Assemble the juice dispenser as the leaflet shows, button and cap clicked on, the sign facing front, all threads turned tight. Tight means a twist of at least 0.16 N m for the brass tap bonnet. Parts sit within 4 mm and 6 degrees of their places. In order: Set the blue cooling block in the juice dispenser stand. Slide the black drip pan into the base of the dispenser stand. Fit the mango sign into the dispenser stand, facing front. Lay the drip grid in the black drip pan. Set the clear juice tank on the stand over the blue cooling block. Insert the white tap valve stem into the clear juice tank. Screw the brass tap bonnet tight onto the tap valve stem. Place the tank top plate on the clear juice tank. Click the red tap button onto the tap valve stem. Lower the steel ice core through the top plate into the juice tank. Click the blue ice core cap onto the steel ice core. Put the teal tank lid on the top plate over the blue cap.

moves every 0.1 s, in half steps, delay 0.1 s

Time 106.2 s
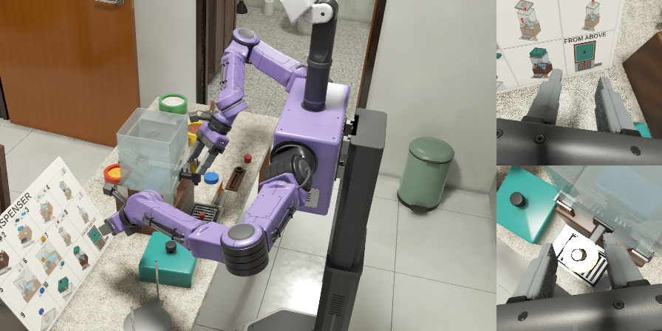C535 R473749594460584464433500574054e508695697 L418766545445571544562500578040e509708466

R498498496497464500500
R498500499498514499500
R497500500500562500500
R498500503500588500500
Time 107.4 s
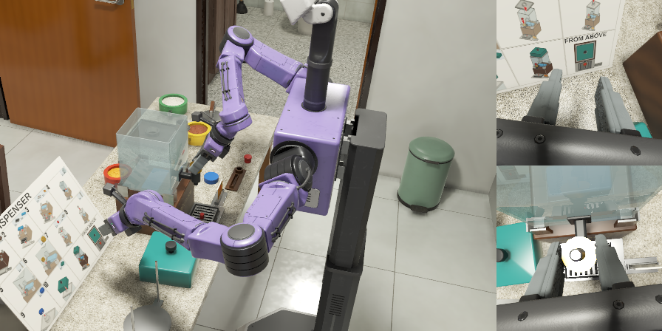C535 R472749595447584512522500598038e499682670 L418767545445571544562500578040e509708466

R503500505502606501500
R505500504502606501500
R505500504502604501500
R506500502500602500500
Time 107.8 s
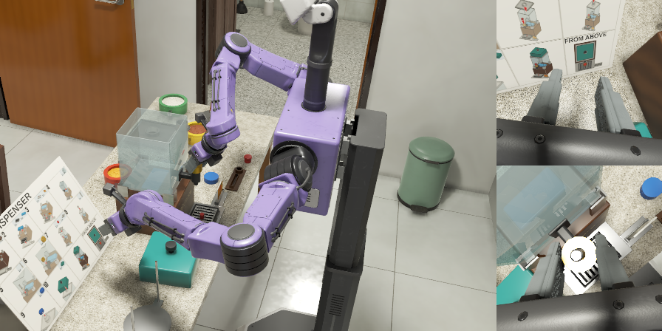C535 R473749596469584544582500558038e497682652 L418767545445571544562500578040e509708466

R506500502500588500500
R506500502500570500500
R503500502500540500500
R503500502500518500500
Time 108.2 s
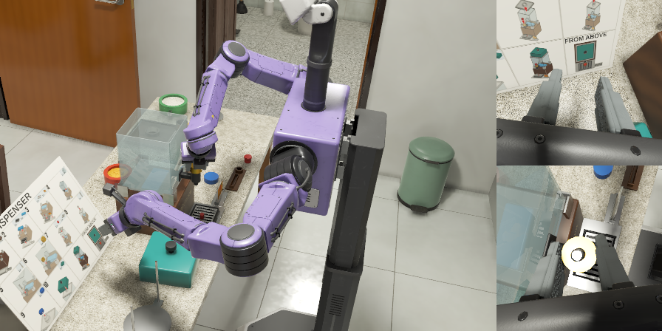C535 R474749596492584554599500514038e497685647 L418767545445571544562500578040e509708466

R502500501
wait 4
R502500501
hold
hold
R502500501500474500516
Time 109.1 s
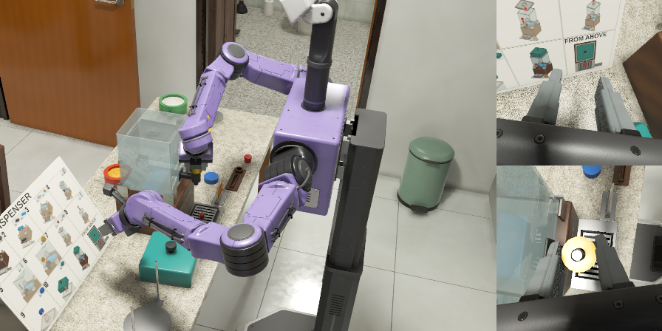C535 R474749596497584554600500506038e496685646 L418767545445571544562500578040e509708466

R499500502500446500500
R494500501500408500500
R494500498500384500500
R494500495500368500500
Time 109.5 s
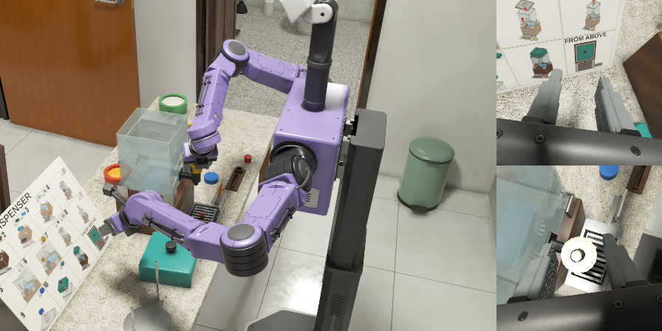C535 R474749597482584551594500533054e497684649 L418767545445571544562499578040e509708466

R495498493499362502500
R495498493500362500500
R498500493500362500500
R501500493500364500500
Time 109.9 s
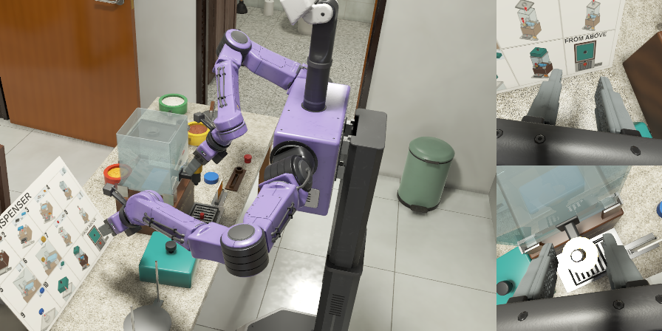C535 R472749595450584521539500592054e498682665 L418767545445571544562499578040e509708466

R503500492498364499500
R505500491498362499500
R503500492498366499500
R502500494497384500500
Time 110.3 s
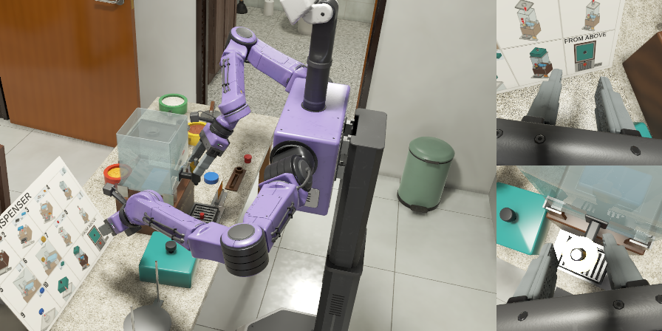C535 R473749594451584477458500591054e504690689 L418766545445571544562500578040e509708466

R502500497497412500481
R500500497497464500500
R498500499500514500500
R497500500500560500500
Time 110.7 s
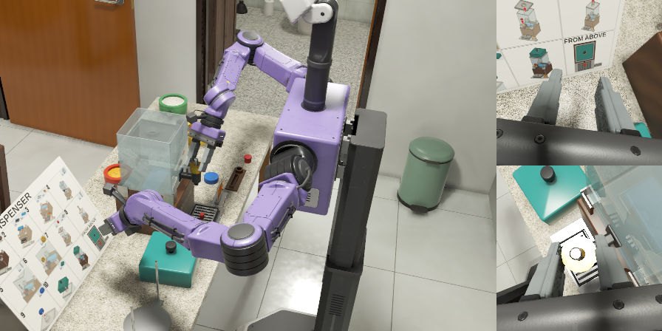C535 R473749593471584454416500554037e510697700 L418767545445571544562500578040e509708466

R496500502500586500500
R496500505500600500500
R496500505500606500500
R498500506500606500500
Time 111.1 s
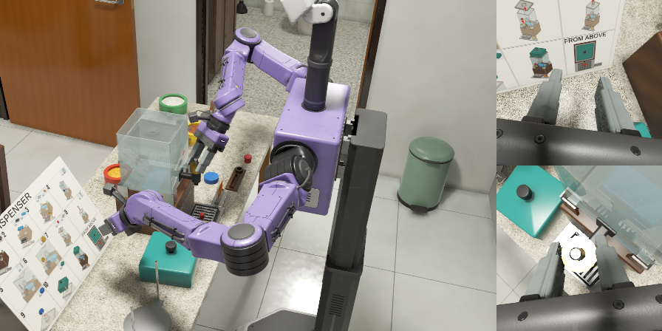C535 R473749594452584474452500588038e505689689 L418766545445571544562500578040e509708466

R498500506500606500500
R499500507500606500500
R501500506500606500500
R501500506500606500500
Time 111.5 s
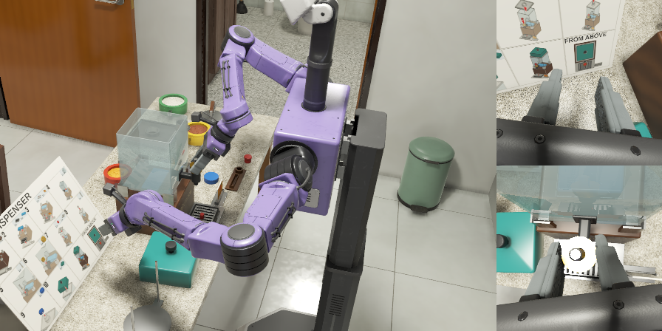C535 R473749595446584507514500599038e499682670 L418767545445571544562500578040e509708466

R503500505500606500500
R503500505500606500500
R505500504502606501500
R505500504502606501500
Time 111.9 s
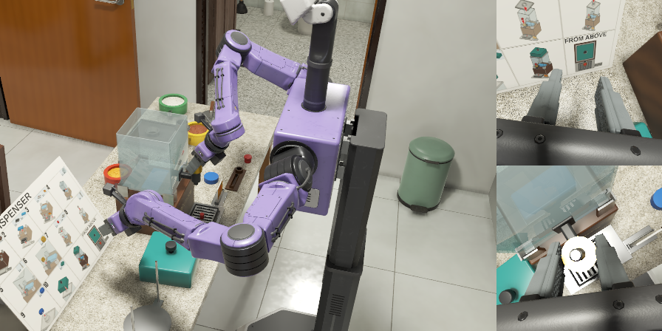C535 R473749596462584538571500571038e497682655 L418767545445571544562500578040e509708466

R508500503500602500500
R506500502499588502500
R506500502499568502500
R504500501500542500500
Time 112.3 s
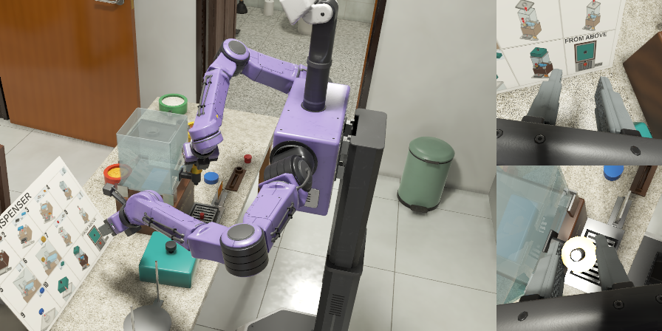C535 R474749596490584553598500519038e496685647 L418767545445571544562500578040e509708466

hold
hold
hold
R499500502500474500517
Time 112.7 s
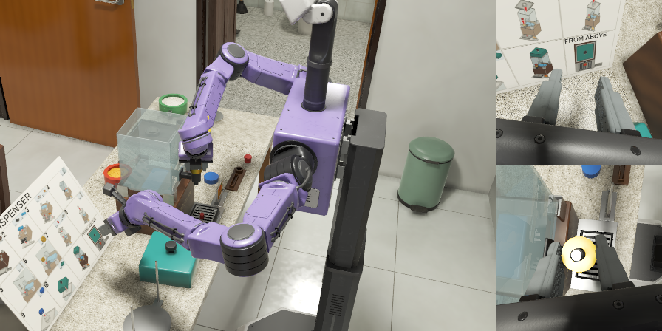C535 R474749597497584554600500506038e496686646 L418767545445571544562500578040e509708466

R497500500500444500500
R493500499500406500500
R492500497500382500500
R494500495500368500500
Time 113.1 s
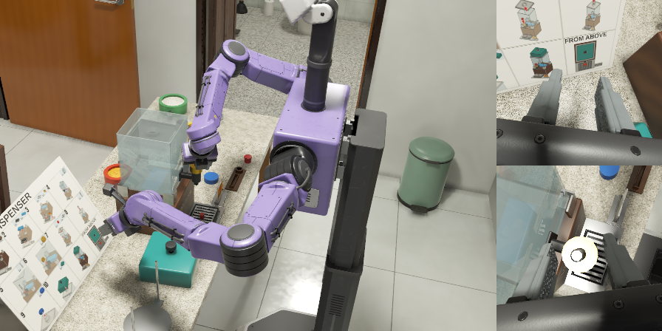C535 R473749596477584549591500542055e497683652 L418767545445571544562499578040e509708466

R495498493499364502500
R497498495500364500500
R498500493500362500500
R501500493500362500500
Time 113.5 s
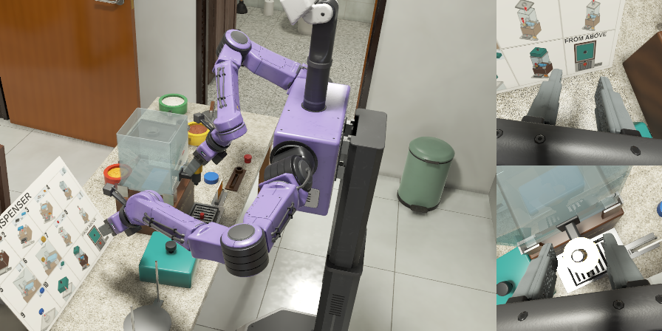C535 R472749595448584516530500595055e499683671 L418767545445571544562499578040e509708466

R502500491498362499500
R505500491498364499500
R505500494498366499500
R504500495497384500500
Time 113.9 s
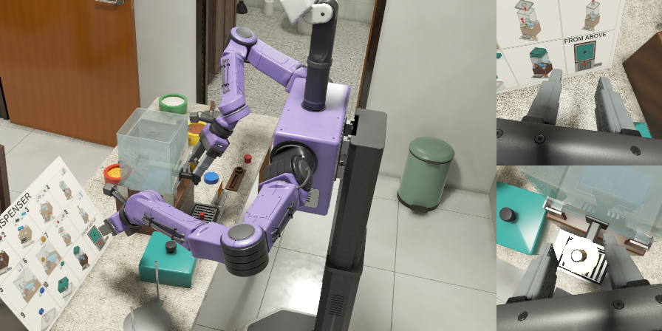C535 R473749594451584477458500591055e504690689 L418766545445571544562500578040e509708466

R502500497497410500480
R500500497497464500500
R497500498500514500500
R496500499500562500500
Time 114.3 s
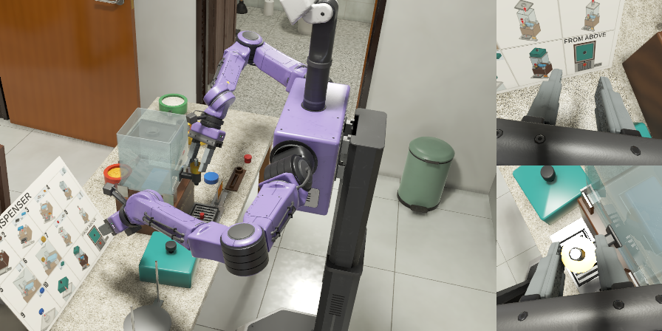C535 R473749594471584454416500554037e510696699 L418767545445571544562500578040e509708466

R496500502500588500500
R496500505500600500500
R496500505500604500500
R498500506500606500500
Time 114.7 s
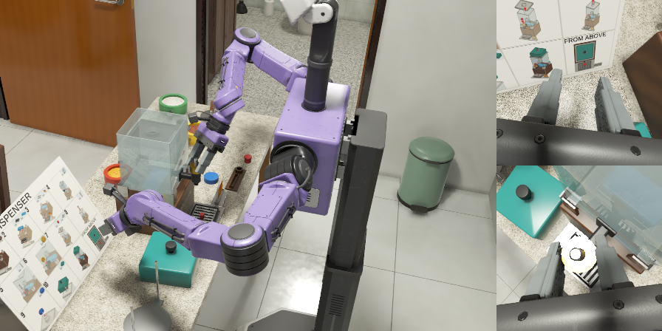C535 R473749594454584470446500584037e506691693 L418766545445571544562500578040e509708466

R498500506500606500500
R499500507500606500500
R501500506500606500500
R502500507500606500500
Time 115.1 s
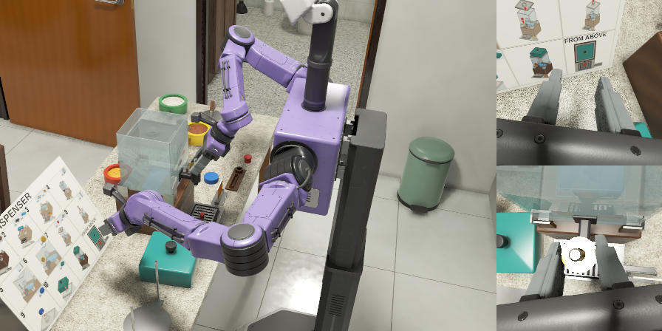C535 R472750595446584507514500599037e499682670 L418767545445571544562500578040e509708466

R503500505500606500500
R503500505500606500500
R505500504500606500500
R506500505500606500500
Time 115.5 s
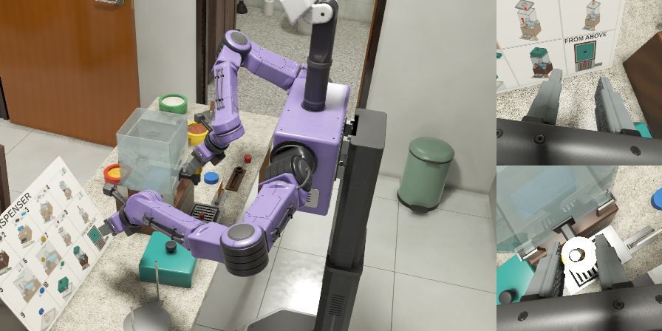C535 R473750596459584535565500576037e498682658 L418767545445571544562500578040e509708466

R508500503500602500500
R506500502502588501500
R504500501502568501500
R504500501500540500500
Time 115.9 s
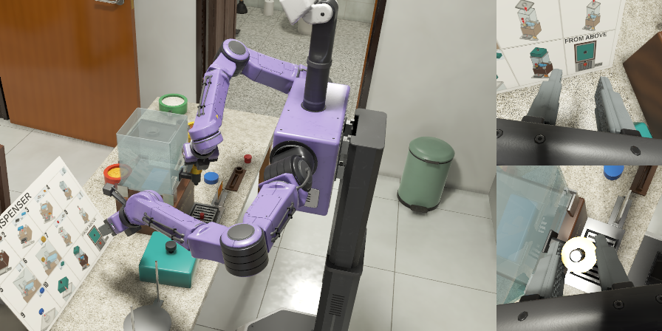C535 R474750596490584554598500518037e496685647 L418767545445571544562500578040e509708466

R502500501
R502500501500504500500
hold
hold
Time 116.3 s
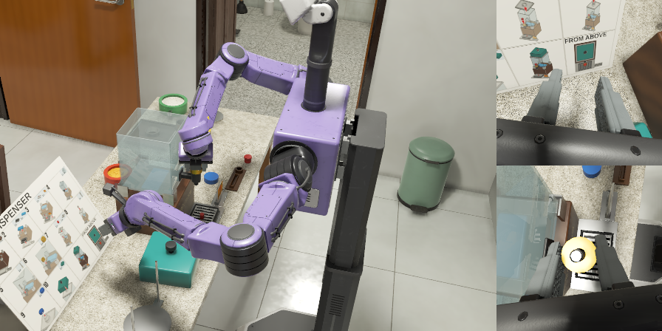C535 R474750597497584554600500506037e496686646 L418767545445571544562500578040e509708466

R499500502500474500517
R496500499500444500500
R494500498499408502500
R494498498499384502500
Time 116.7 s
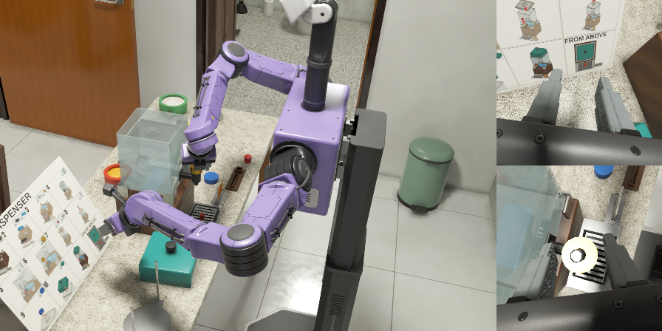C535 R473750596482584551594500533054e497684649 L418767545445571544562499578040e509708466

R495500496500368500500
R495500493500362500500
R495500493500362500500
R498500493500362500500
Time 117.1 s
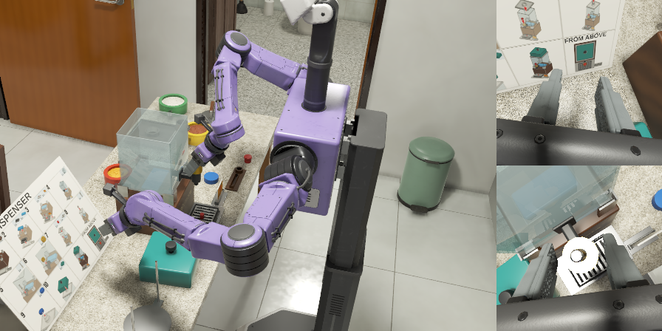C535 R472750595450584521540500592054e498682665 L418767545445571544562499578040e509708466

R501500493500364500500
R503500492500364500500
R505500491498362499500
R503500492498366499500
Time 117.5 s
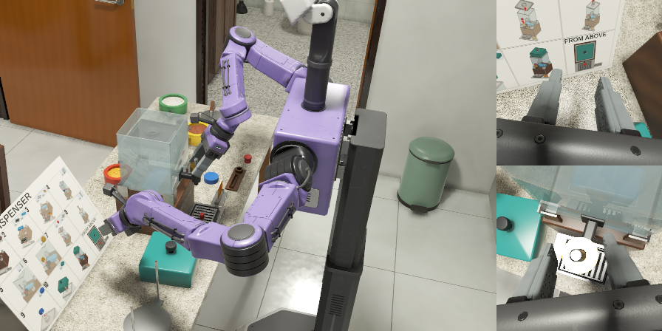C535 R473750594451584477458500591054e504690689 L418766545445571544562500578040e509708466

R502500494498384499500
R501498496497412500480
R500498497497464500500
R498500499500514500500
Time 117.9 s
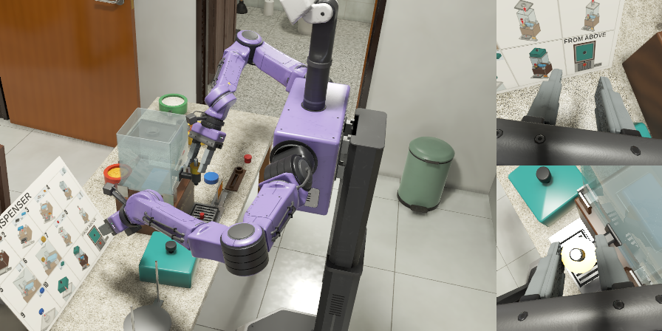C535 R473750593471584454416500555037e509696699 L418766545445571544562500578040e509708466

R496500502500560500500
R498500503500586500500
R496500505500600500500
R496500505500604500500
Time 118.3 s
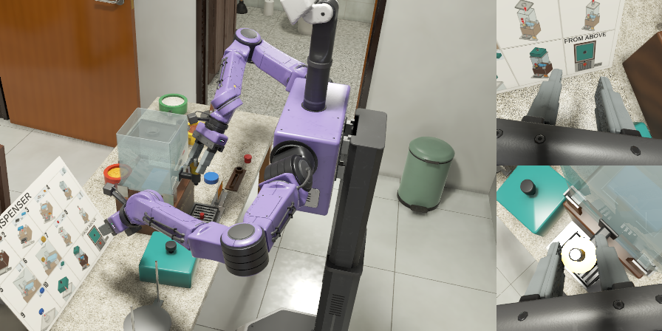C535 R473750594455584470446500584038e506691693 L418766545445571544562500578040e509708466

R498500506500606500500
R498500506500606500500
R501500506500606500500
R501500506500606500500
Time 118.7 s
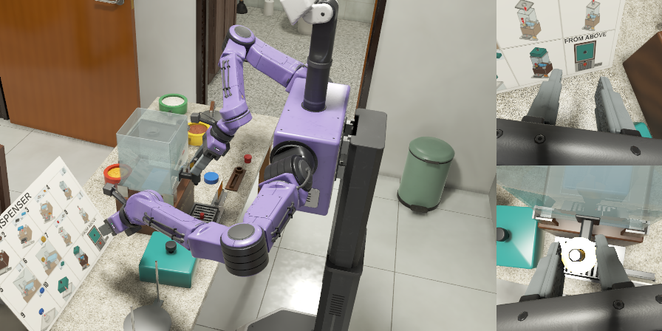C535 R472750595446584503506500600038e500683675 L418767545445571544562500578040e509708466

R502500507500606500500
R503500505500608500500
R503500505502606501500
R505500504502606501500
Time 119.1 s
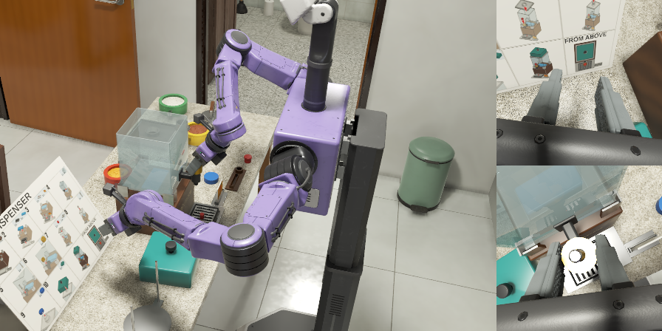C535 R473750596456584531559500581038e498681662 L418767545445571544562500578040e509708466

R506500505502604501500
R508500503500602500500
R506500502500588500500
R504500501500570500500
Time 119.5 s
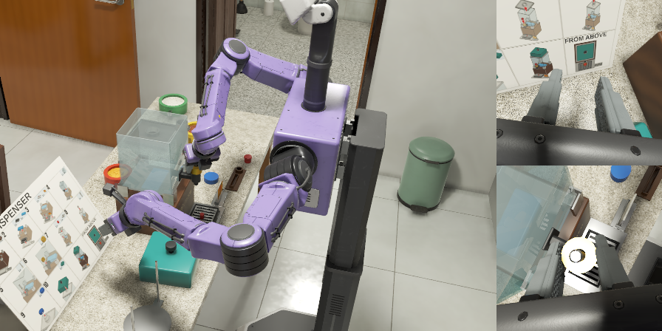C535 R474750597487584553597500524038e497684648 L418767545445571544562500578040e509708466

R504500501500542500500
hold
hold
hold
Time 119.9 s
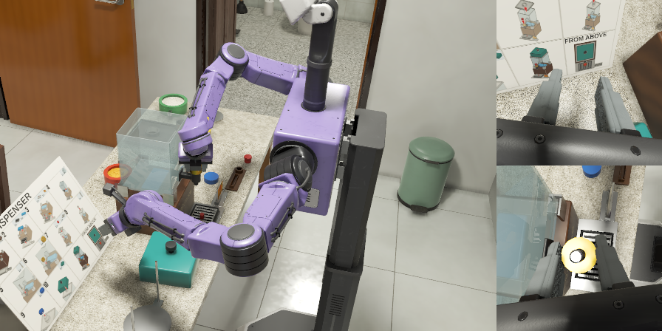C535 R474750597497584554600500506038e496686646 L418767545445571544562500578040e509708466

R500500500499474502517
R496500499499444502500
R494500498500408500500
R494500498500384500500
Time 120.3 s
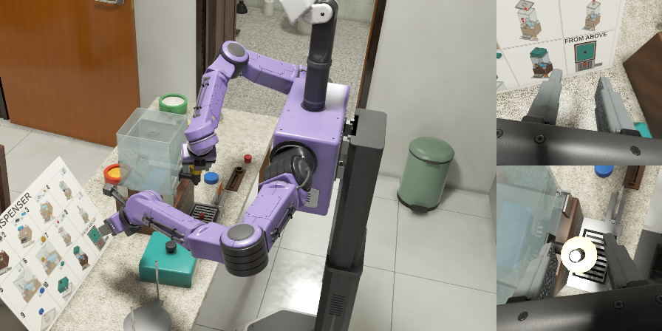C535 R473750596486584552597500526055e496685647 L418767545445571544562499578040e509708466

R495500496500368500500
R497500495500362500500
R495498493500362500500
R498500493500364500500
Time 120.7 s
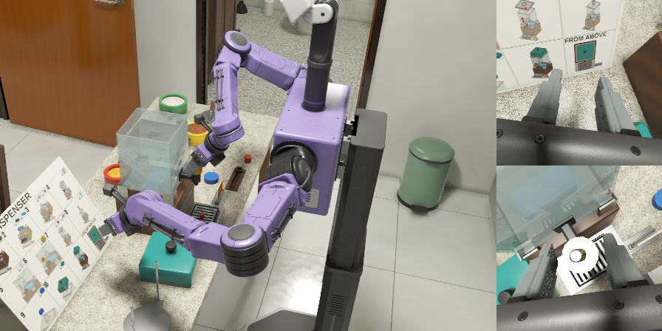C535 R472750596453584526549500587055e498682660 L418767545445571544562499578040e509708466

R499500492500364500500
R502500491500362500500
R503500492498362499500
R505500494498366499500
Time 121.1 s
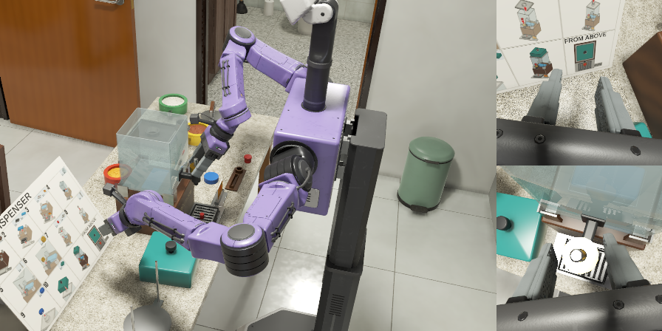C535 R473750594451584478457499590055e504690689 L418767545445571544562500578040e509708466

R504500495497384500500
R501498496497412500479
R500498497497464500500
R498500499498514499500
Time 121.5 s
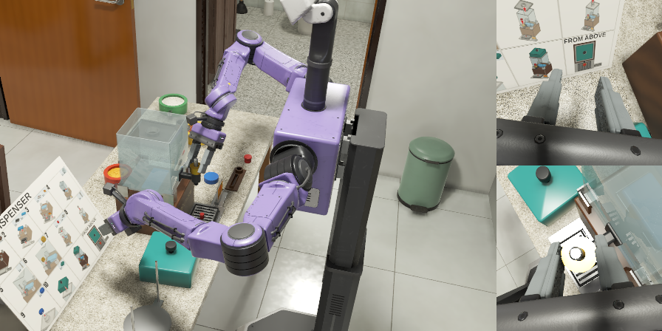C535 R473750593471584454415500553037e510697700 L418767545445571544562500578040e509708466

R497500500500560500500
R496500502500586500500
R496500505500600500500
R496500505500604500500
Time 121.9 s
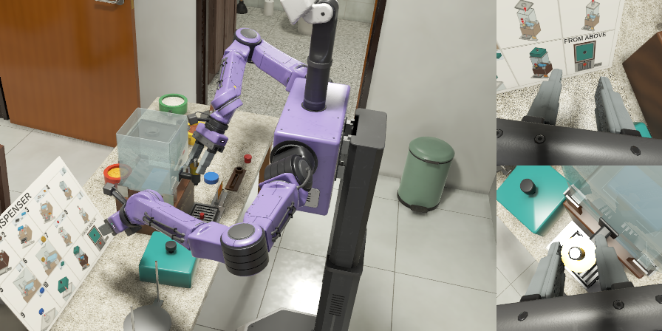C535 R473750594457584467439500580037e508693696 L418766545445571544562500578040e509708466

R498500506500606500500
R498500506500606500500
R498500506500606500500
R499500507500606500500
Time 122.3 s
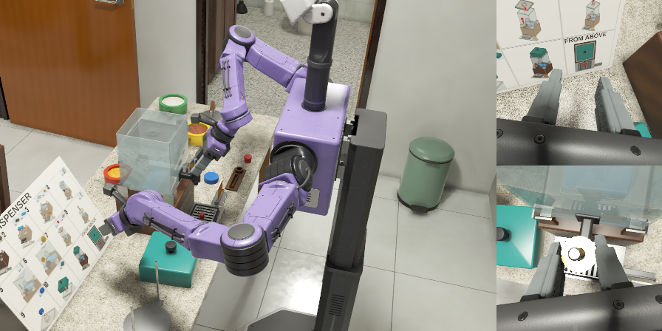C535 R472750595446584503506500600037e500683675 L418766545445571544562500578040e509708466

R501500506502606501500
R501500506502606501500
R503500505502606501500
R503500505502606501500
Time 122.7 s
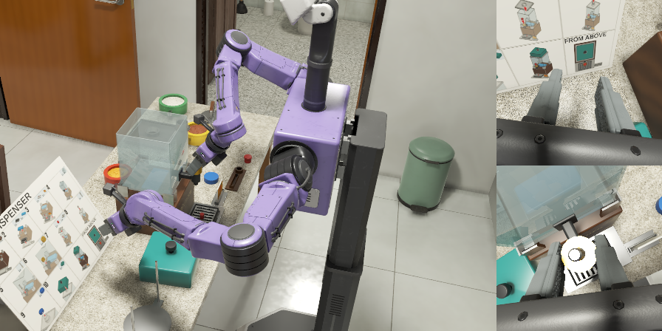C535 R473750596459584535565500576037e498682658 L418766545445571544562500578040e509708466

R505500504502606501500
R505498504500604500500
R506498502499590502500
R505500504502572501505
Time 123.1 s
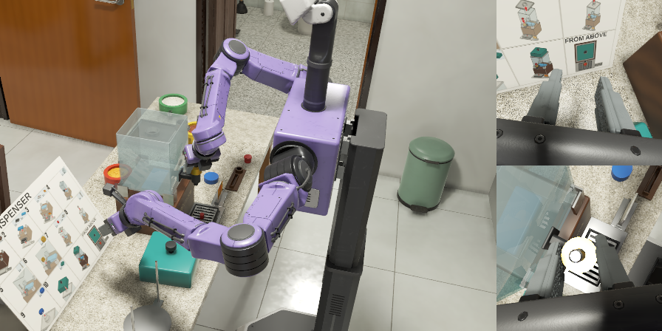C535 R473750596487584552597500525038e497685648 L418767545445571544562500578040e509708466

R504500501502544501500
hold
R502500501
hold
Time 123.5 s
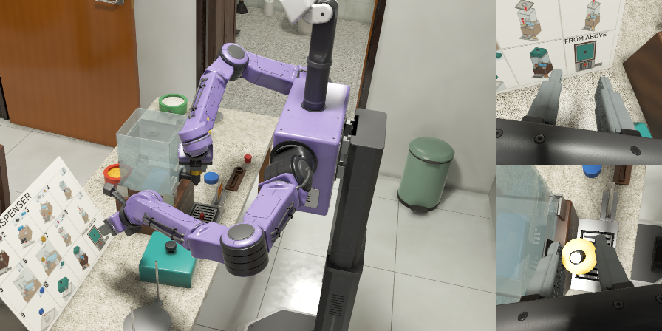C535 R474750596497584555600500506037e496686646 L418767545445571544562500578040e509708466

hold
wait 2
R499500502500476500517
R497500500500448500500
R496500499498414499500
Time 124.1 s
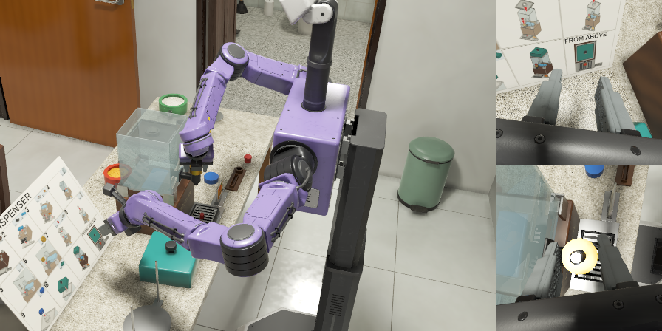C535 R474750597493584554599500513054e496686646 L418767545445571544562500578040e509708466

R494498498497392500500
R495500496500378500500
R495500496500376500500
R497500495500392500500
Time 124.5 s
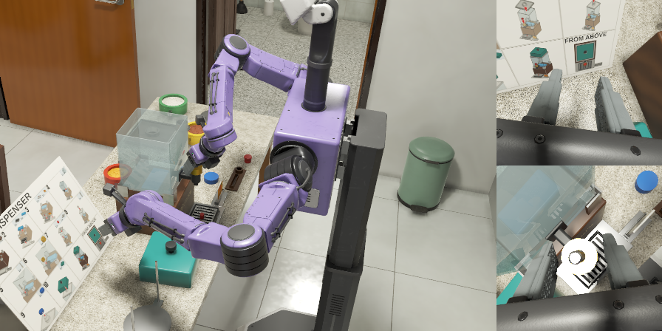C535 R473751596458584535564500577054e498682658 L418767545445571544562499578040e509708466

R498498496500418500480
R500500497500466500500
R500500500500514500500
R502500501500556500500
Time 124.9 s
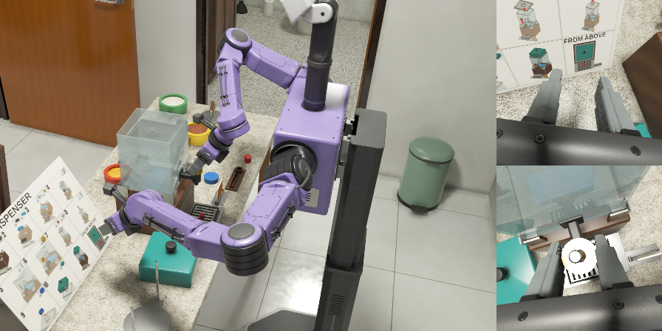C535 R472750596450584520537500593037e498682665 L418766545445571544562500578040e509708466

R503500502500582500500
R505500504500596500495
R505500504500600500500
R506500505500600500500
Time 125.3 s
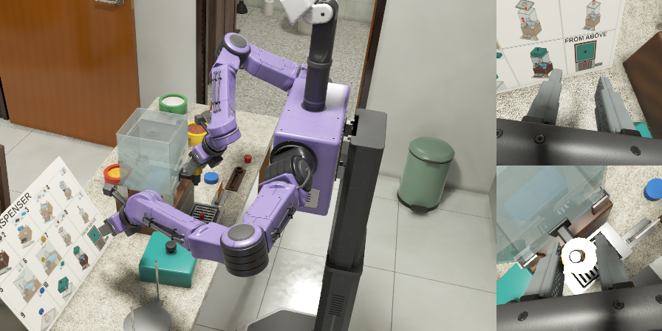C535 R473750596464584540574500567038e497682657 L418767545445571544562500578040e509708466

R508500503500596500500
R506500502500582500500
R506500502500568500500
R503500502500540500500
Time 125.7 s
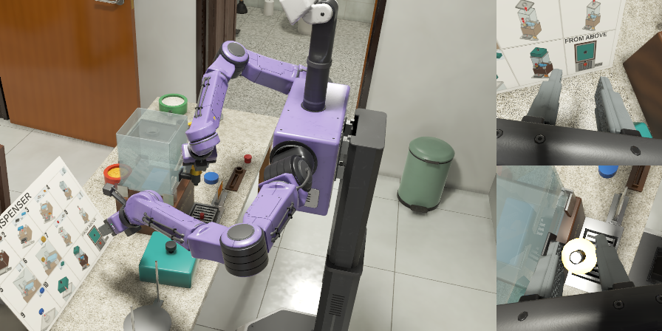C535 R474750596492584554599500514038e496686647 L418767545445571544562500578040e509708466

R503500502500518500500
hold
hold
R500500500500476500517
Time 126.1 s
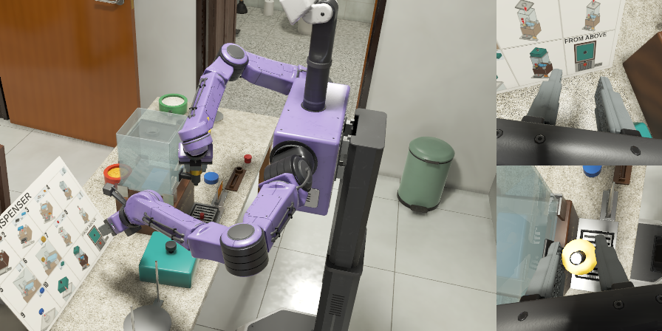C535 R474750596497584554600500506037e496686646 L418767545445571544562500578040e509708466

R497500500500450500500
R493500499500414500500
R493500499500392500500e509472550
R492500497500376500500
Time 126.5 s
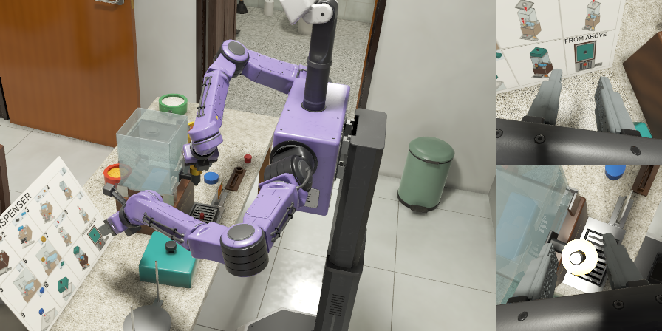C535 R473751596474584548588500548054e497684651 L418767545445571544562499578040e509708466

R497498495500376500500
R498498493499392502500
R498498496499418502480
R498500499500468500500
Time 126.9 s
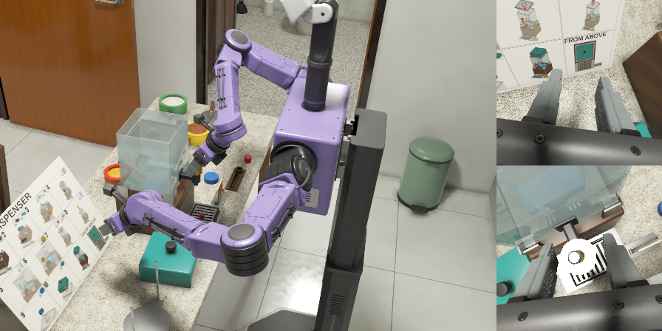C535 R472750595451584523543500590054e498681662 L418766545445571544562500578040e509708466

R500500500500514500500
R502500501500558500500
R503500502500582500500
R505500504500596500495
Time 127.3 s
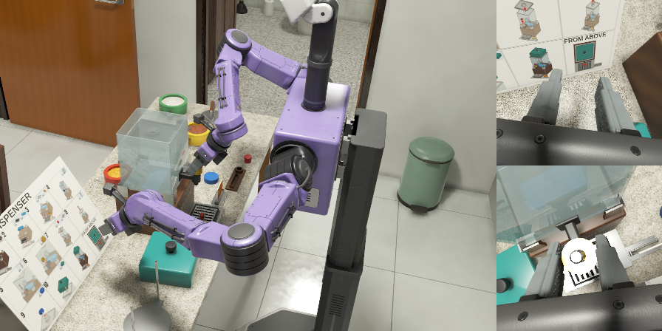C535 R472750596455584531557500582038e498681660 L418767545445571544562500578040e509708466

R506500505500598500500
R506500505500600500500
R506500505500596500500
R505500504499584502500
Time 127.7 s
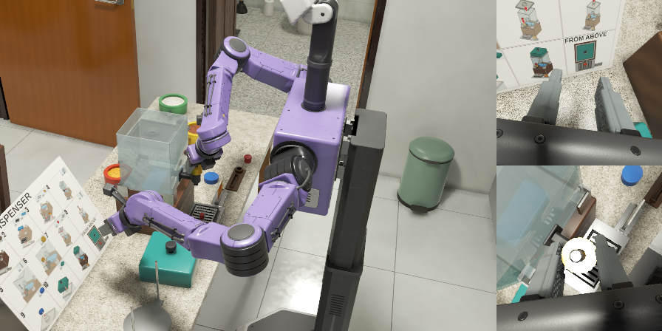C535 R473750596480584551593500536038e497684649 L418767545445571544562500578040e509708466

R505502504500568500500
R503502502500540500500
R502502501500518500500
hold
